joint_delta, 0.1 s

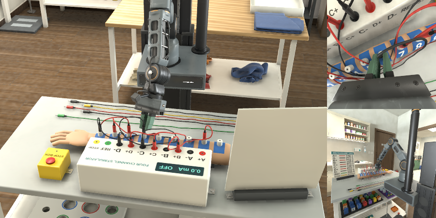R joints -3 33 109 -59 14 77, 591 -8 122, 51 -17 -84, -33 -95 0, 11. Torso joints 518. Base. Camera 1871 183 1035, -83 -8 -54, -10 99 0

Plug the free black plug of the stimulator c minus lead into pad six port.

R500510498494498506490 B500500500
